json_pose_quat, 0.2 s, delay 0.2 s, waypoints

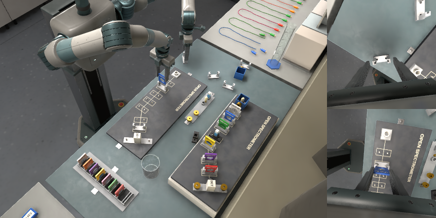R 417 139 104, 0 -1 -100, 100 0 0, 50. L 379 414 47, 0 0 -100, 68 -74 0, 79. Base. Camera 1043 -646 1243, -35 45 -82, 78 62 0
{"right": {"position": [0.417, 0.139, 0.104], "rotation": [0.003, 0.707, 0.707, -0.002], "gripper": 0.050}, "left": {"position": [0.379, 0.414, 0.047], "rotation": [0.001, 0.932, 0.364, 0.001], "gripper": 0.079}, "base": [0.000, 0.000, 0.000]}

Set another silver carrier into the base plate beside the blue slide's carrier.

{"right": {"position": [0.417, 0.138, 0.095], "rotation": [0.005, 0.707, 0.707, -0.002], "gripper": 0.047}, "left": {"position": [0.379, 0.414, 0.008], "rotation": [0.002, 0.929, 0.371, 0.003]}, "base": [0.001, 0.001, 0.000]}
